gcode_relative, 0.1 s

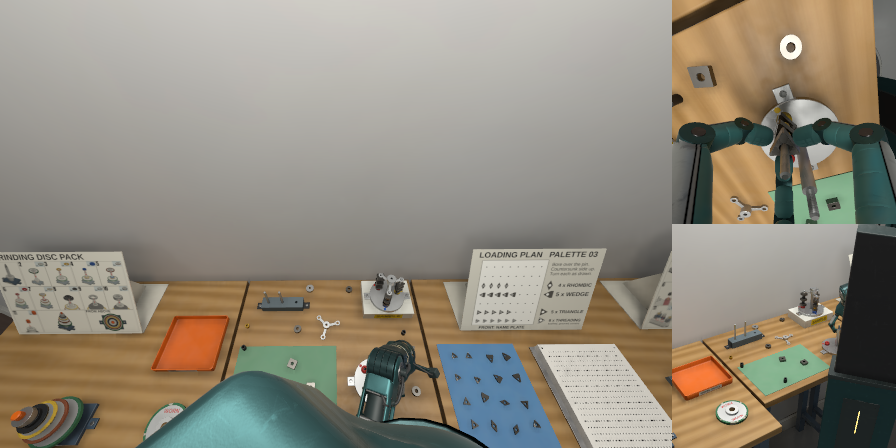R 325 107 910, -1 0 -100, -100 0 1, 23, tips 0 -21 136, 17 10 136, -17 10 136. Base. Head 50 46. Camera 82 61 1729, 45 53 -72, 76 -65 0

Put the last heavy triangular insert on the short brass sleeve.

G91 G1 X0.5 Y-0.2 Z-0.7 A-0.4 B-0.2 C-4.4 S25.1
